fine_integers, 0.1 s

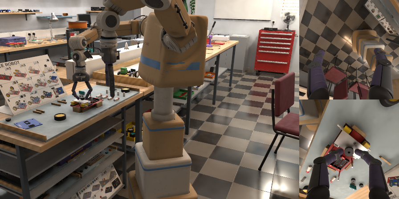R 403 -271 83, 0 0 -100, 99 -13 0, 29, tips 0 -23 146, 0 22 147. L 304 312 299, 0 0 -100, 0 -100 0, 126, tips 0 75 146, 0 -74 147. Base. Camera 407 1311 588, -23 -92 -32, -97 24 2
40324,-27053,8299,-23551,-20742,-24,2853,0,-2295,14583,0,2218,14702,30443,31153,29921,-31411,-3,30,12610,0,7455,14602,0,-7404,14655,0,0,0

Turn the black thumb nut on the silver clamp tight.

40357,-27055,8464,-23548,-20744,-25,3051,0,-2340,14583,0,2324,14697,30442,31139,29924,-31412,-2,53,12610,0,7457,14601,0,-7404,14655,1,-2,2
